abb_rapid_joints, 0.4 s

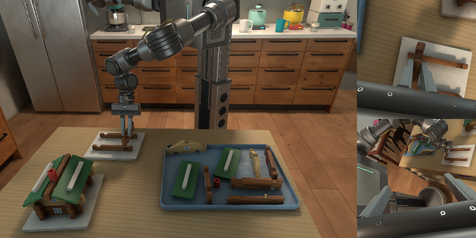R joints 92 52 -52 117 -69 43 -71, 420 -162 521, -15 79 -59, 92 -11 -38, 110. L joints 81 16 -111 85 -79 -29 32, 572 228 87, 27 33 -90, 76 -65 -1, 15. Torso joints 835. Base. Camera 878 1036 639, -50 -70 -51, -81 58 -2
T_ROB_R: MoveAbsJ [92.0,52.0,-52.4,117.1,-68.9,43.2,-71.5], vmax, fine, tool0;
T_ROB_R: g_MoveTo 110.0;
T_ROB_L: MoveAbsJ [80.8,16.2,-111.3,84.9,-79.0,-28.6,32.4], vmax, fine, tool0;
T_ROB_L: g_MoveTo 14.9;
Set_torso [835.5];
Set_base [0.0,0.0,0.0];

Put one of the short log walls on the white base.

T_ROB_R: MoveAbsJ [91.9,52.2,-52.4,117.1,-68.9,43.3,-71.6], vmax, fine, tool0;
T_ROB_L: MoveAbsJ [80.9,15.8,-112.0,84.6,-78.0,-28.1,32.9], vmax, fine, tool0;
T_ROB_L: g_MoveTo 0.0;
